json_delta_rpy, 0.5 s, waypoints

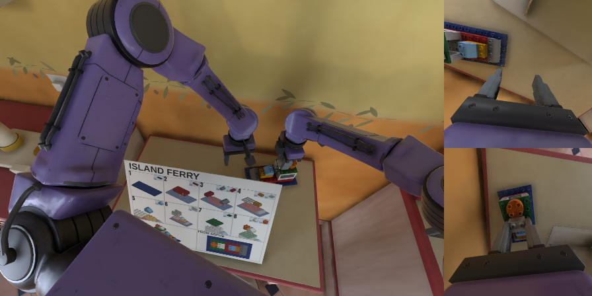R 549 11 106, 0 0 -100, -83 -56 0, 31. L 477 161 112, 0 0 -100, -56 83 0, 65. Base. Camera 114 33 738, 51 26 -82, 46 -89 0

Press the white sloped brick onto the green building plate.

{"right": {"position": {"x": 1.2, "y": -3.6, "z": -6.8}, "grip": 0.21}}
